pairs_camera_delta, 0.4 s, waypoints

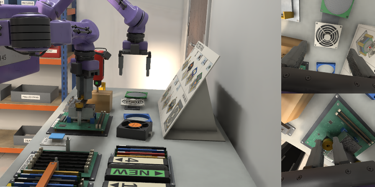R -192 5 1290, -4 97 24, 76 19 -62, 24. L -25 -83 1478, -4 97 24, 100 4 -1, 94. Base. Camera 415, 4 -97 -24

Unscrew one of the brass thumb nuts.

R: position x=+1 y=+0 z=+1 rotation rx=+0.3 ry=-9.5 rz=-2.3 grip=-9 | L: position x=+0 y=+0 z=+0 | base forward=+0 left=+0 turn_left=+0.0
